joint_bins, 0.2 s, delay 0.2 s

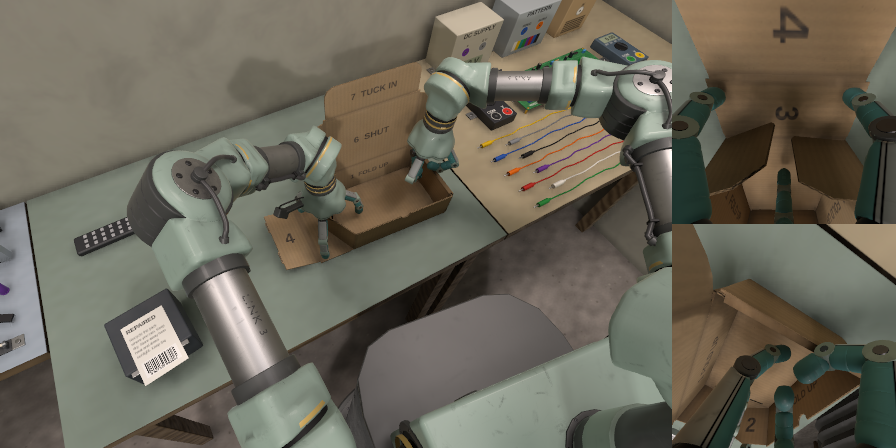R joints 101 29 -110 86 -102 87 20, 552 -157 66, -1 7 -100, -99 -12 0, 9, tips 0 0 146, 17 9 108, -16 10 108. L joints 108 15 -129 90 -83 61 80, 527 69 20, 1 -9 -100, 81 58 -5, 132, tips 0 74 147, 64 -36 147, -64 -37 146. Torso joints 261. Base. Camera 93 215 763, 49 -18 -85, -34 -94 1

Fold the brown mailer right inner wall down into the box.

124 133 131 128 132 123 124 16 128 128 128 128 128 128 128 128 128 128 128 128 128 128 128 128 210 128 128 128 128 128 128 128 128 128 128 128 128 128
